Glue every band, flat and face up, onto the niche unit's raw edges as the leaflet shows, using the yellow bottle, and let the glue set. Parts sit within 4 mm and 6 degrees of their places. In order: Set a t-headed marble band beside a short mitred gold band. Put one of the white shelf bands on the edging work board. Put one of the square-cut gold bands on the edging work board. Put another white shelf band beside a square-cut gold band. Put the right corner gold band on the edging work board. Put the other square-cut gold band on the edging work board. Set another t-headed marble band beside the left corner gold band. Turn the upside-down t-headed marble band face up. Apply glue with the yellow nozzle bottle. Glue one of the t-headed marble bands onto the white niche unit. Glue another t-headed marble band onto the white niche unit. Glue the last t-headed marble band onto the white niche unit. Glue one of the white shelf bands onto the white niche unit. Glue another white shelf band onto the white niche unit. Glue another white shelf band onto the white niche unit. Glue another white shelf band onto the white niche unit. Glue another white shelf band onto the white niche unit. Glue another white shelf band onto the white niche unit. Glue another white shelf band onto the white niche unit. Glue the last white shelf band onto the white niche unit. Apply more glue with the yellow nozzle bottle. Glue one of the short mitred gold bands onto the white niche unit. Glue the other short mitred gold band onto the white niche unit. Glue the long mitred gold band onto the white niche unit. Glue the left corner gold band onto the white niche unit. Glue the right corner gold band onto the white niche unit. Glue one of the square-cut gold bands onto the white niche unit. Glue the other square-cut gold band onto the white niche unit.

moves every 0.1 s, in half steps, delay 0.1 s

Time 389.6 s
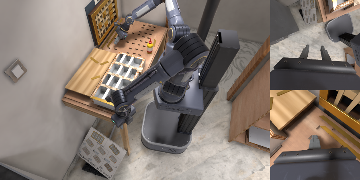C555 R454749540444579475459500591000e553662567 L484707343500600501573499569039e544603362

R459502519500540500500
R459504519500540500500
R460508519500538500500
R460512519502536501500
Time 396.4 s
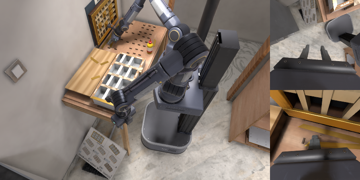C555 R440757548439579500500500600000e519646545 L484707343500600501573499569039e544602362

R530500487500474500500
R529500489500472500500
R528498491500472500500
R526498492500472500500
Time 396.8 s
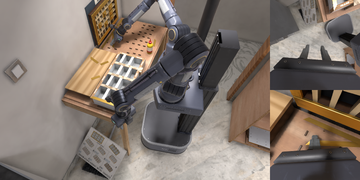C555 R445757546439579489481500598000e537658561 L484707343500600501573499569039e544603362

R524498491500472500500
R525500494500474500500
R526498496500472500500
R526498496500472500500
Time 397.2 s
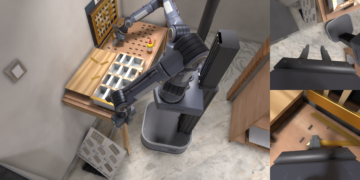C555 R451757544444579476460500592000e553674569 L484707343500600501573499569039e544603362

R524498495500474500500
R513498495500482500500
R502496495
R496488494500498500500
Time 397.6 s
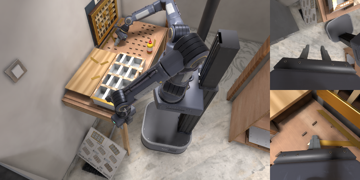C555 R454757544447579469449500586000e556679570 L484707343500600501573499569039e544603362

R495476496
R507464503e517484501
R521456512
R523466513
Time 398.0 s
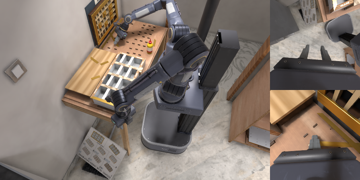C555 R454752544447579468448500586000e557677570 L484707343500600501573499569039e544603362

hold
hold
hold
R499484502501504498531
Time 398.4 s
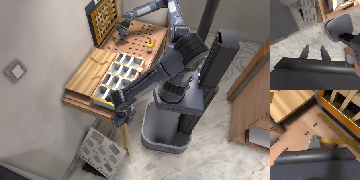C555 R456749545447579468448500586000e560674570 L484707343500600501573499569039e544603362

R500472504502512496500
R499474506503522493500
R499486506505530489500
R499490508506534487500
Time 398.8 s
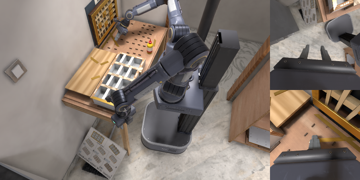C555 R456745547447581475458500591002e559667569 L484707343500600501573499569039e544603362

R499492508506536487500
R500492509504536486500
R500492509503536488500e461448469
R500494511501536487500e463456470
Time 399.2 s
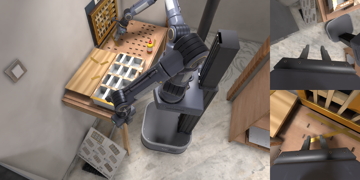C555 R455743549451587492483500599031e550651563 L484707343500600501573499569039e544603362

R500496511500536485500e460466471
R498494510500536485500
R500496509499534487500
R500498509499536487500
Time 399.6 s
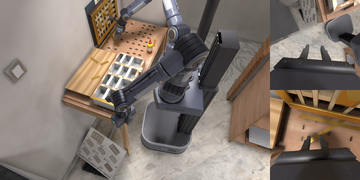C555 R455743551461592504512500599031e541643555 L484707343500600501573499569039e544603362

R500500509498536486500
R499498508497534488500
R499500508495534487500
R499500506495534487500
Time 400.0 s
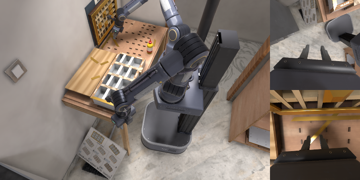C555 R454743553471595511534500594031e536641552 L484707343500600501573499569039e544603362

R499502506494534489500
R499502506494536489500
R501502507492536488500e478516499
R500502504492534490500
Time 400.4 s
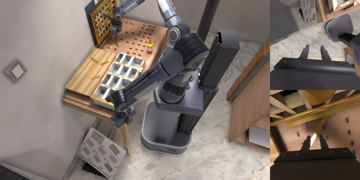C555 R454743555484598512560500580031e529643550 L484707343500600501573499569039e544602362

R500504504492534490500
R500504504492536490500
R501504503489534491500
R502504501488534492500
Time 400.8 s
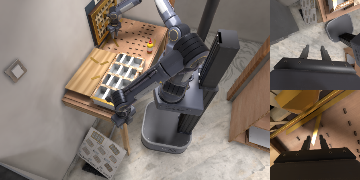C555 R454745556494600508578500563031e525647550 L484707343500600501573499569039e544602362

R500508500490534493500
R500510500490532493500
R503512499492526494500
R503508499495514498500
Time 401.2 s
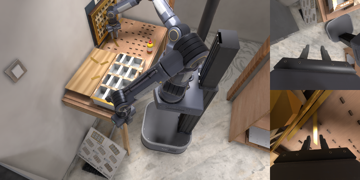C555 R453747556500600501590500543031e522650550 L484707343500600501573499569039e544602362

hold
hold
R503522499
R503544497e492530507
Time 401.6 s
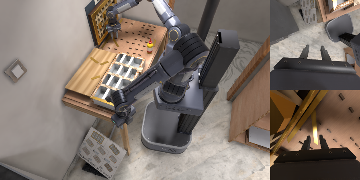C555 R453748556500600500591500542031e522651550 L484707343500600501573499569039e544602362

R503550497
R503540499
R502526501
R502516501
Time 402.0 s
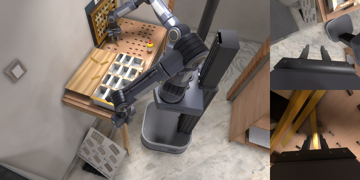C555 R454757555500600500591500542031e520656551 L484707343500600501573499569039e544603362

hold
R503500499
R501500498500500500482
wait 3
R503500499
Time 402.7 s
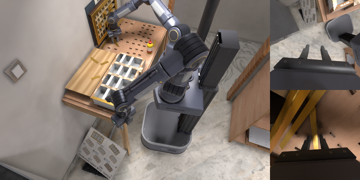C555 R454759555500600500591500542031e520658551 L484707343500600501573499569039e544603362

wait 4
R502500501500500500495
hold
hold
R506498487
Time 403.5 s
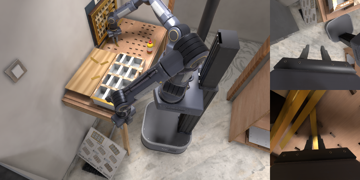C555 R454759555500600500591500542017e519658551 L484707343500600501573499569039e544603362

R511496476
R516496465
R517496462
R518496460
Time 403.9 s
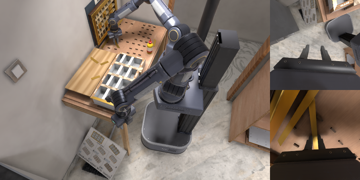C555 R456759550500600500591500542017e520655550 L484707343500600501573499569039e544603362

R517496462
R520498461
R518498464e503488497
R513494475
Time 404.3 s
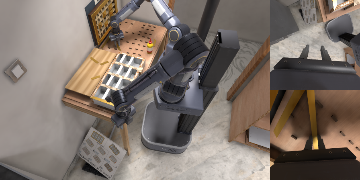C555 R459758542500600500591500542017e520651549 L484707343500600501573499569039e544603362

R508488486
R503474493
R502454496
R505428494500494500500
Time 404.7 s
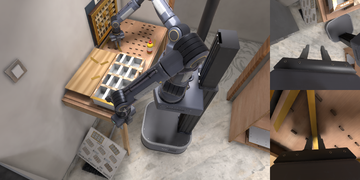C555 R460755539500600500591500542017e521648548 L484707343500600501573499569039e544602362

R513412486500486500500
R530412467500474500500e543444488
R548428447500466500500e547446488
R563452430500462500500e542450484
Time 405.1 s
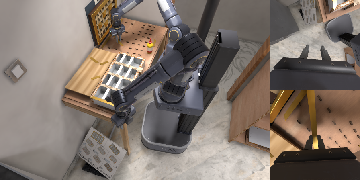C555 R465738534500600500584500554017e528638546 L484707343500600501573499569039e544602362

R569478419498464499500e532458482
R574494415498464499500e525466483
R574498415501462498500e521472483
R575498416501462498500e515476482
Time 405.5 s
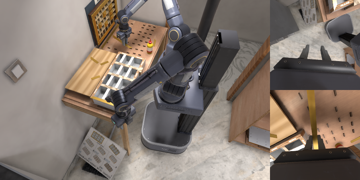C555 R479733518500600500567500574017e536628542 L484707343500600501573499569039e544603362

R574500415498464499500
R572506418498464499500
R566514427500468500500
R550522443500476500500
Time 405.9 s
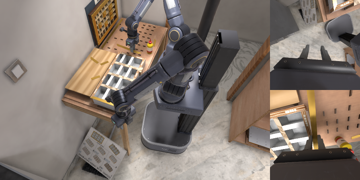C555 R494734500500600500545500589017e538623538 L484707343500600501573499569039e544603362

R531526466498488499500
R514518484498496499500
hold
R503500499
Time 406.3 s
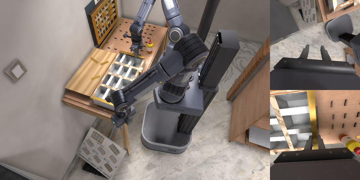C555 R499738493500600500537500593017e534624536 L484707343500600501573499569039e544603362

hold
R502500501
R501508503
R501516503500498500500
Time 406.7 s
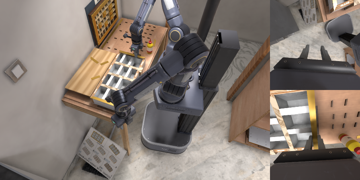C555 R499739493500600500537500593017e534624536 L484707343500600501573499569039e544603362

R502516501
R502510501500500500514
hold
hold
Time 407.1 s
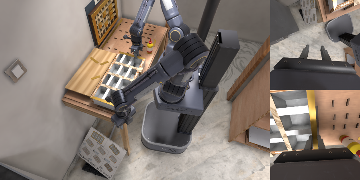C555 R499741494500600500537500593017e531625536 L484707343500600501573499569039e544603362

hold
hold
hold
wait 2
R500478511501500503469
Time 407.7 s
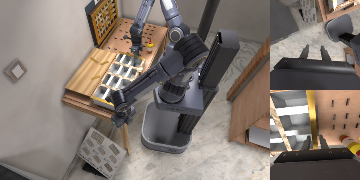C555 R499742494501600500537500593031e531626536 L484707343500600501573499569039e544603362

R494458528502502505500
R487456558503504508500e569472507
R480468583504504511500e568480511
R475482603505504513500e560486512
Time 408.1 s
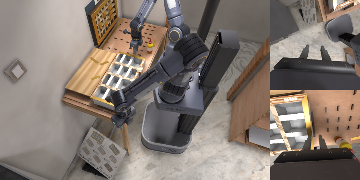C555 R497735502496600501538500592018e540621537 L484707343500600501573499569039e544603362

R472492610507506514500
R475498609507506514500
R473498608507506514500
R475498609507506514500
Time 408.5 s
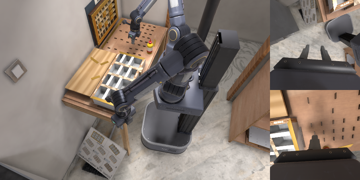C555 R490733528486599506542500591000e552619540 L484707343500600501573499569039e544603362

R473498608507506514500
R474498607509504515500e519516522
R475498609509504515500
R475496609509506515500
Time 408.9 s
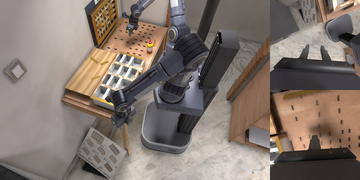C555 R485733551476596512545500589000e556623544 L484707343500600501573499569039e544603362

R475496609507506514500
R476496607507506514500
R475498609509506515500e507536534
R473496608509506513500e506540536
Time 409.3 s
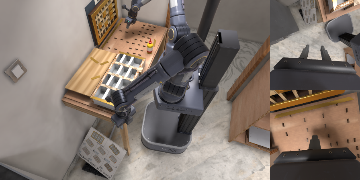C555 R479733575467593518549500587000e558629550 L484707343500600501573499569039e544603362

R472496610509506513500
R475496609509506513500
R475496609509506515500
R474496607509506515500
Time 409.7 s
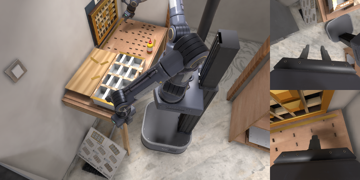C555 R474732595461589524552500585000e558636556 L484707343500600501573499569039e544603362

R473498608509506515500
R474506607509506513500e493572534
R477520599509506513500
R481546581509504513500
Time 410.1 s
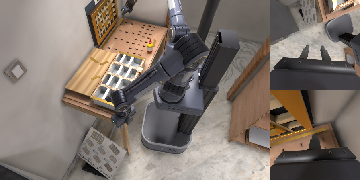C555 R468734621453582532556500583000e556654565 L484707343500600501573499569039e544602362

R484564559508504512500
R490564531506504507500
R496554514505502504500
R498530499
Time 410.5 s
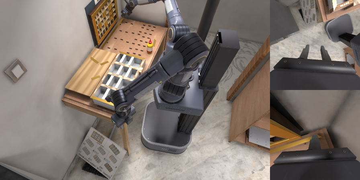C555 R466747630449578536558500581000e553667568 L484707343500600501573499569039e544602362

hold
hold
hold
hold
hold
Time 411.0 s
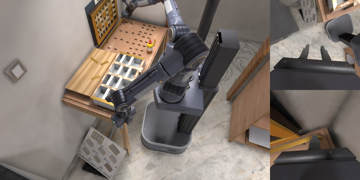C555 R466749630449578537558500581000e553668568 L484707343500600501573499569039e544602362

hold
R501496498
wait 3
R491514505
R484528510
R486528507
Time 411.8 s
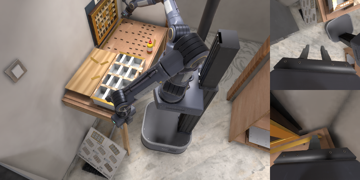C555 R464751630449578537558500581000e551671568 L484707343500600501573499569039e544602362

R497514503
R503506499
R503504499
R501502498
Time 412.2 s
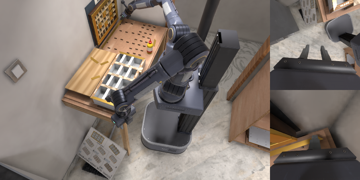C555 R463755631449578537558500581000e550674568 L484707343500600501573499569039e544602362

hold
R499498497500498500500
R499498497500494500500
R498498499500488500500
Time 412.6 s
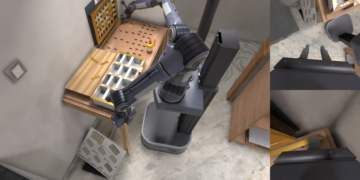C555 R462755631448578536557500582000e550675568 L484707343500600501573499569039e544602362

R496498500500486500500
R493498501500484500500
R494498499500480500500
R494498499500478500500
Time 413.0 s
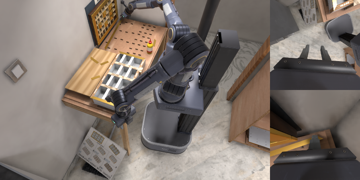C555 R461755631445578531550500587000e551679569 L484707343500600501573499569039e544602362

R492498499500480500500
R491498500500482500500
R492498499502482501500
R495498498502484501500
